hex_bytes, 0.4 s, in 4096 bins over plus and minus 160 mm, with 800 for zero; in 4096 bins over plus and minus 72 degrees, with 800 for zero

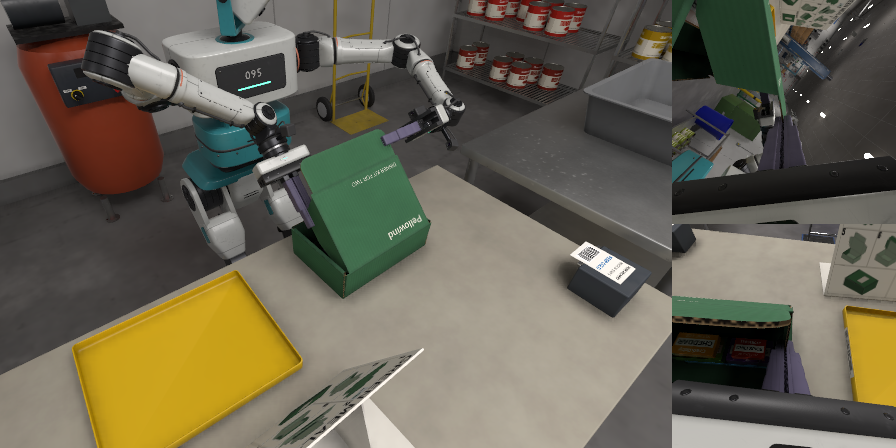R -49 594 702, 46 70 -55, -80 5 -60, 2. L 126 483 878, -77 0 -64, 46 -70 -55, 2. Base. Camera 734, 1 65 76, 100 -1 0

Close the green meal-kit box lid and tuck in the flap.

800800800805800800D19800800800800800800FF0800800800
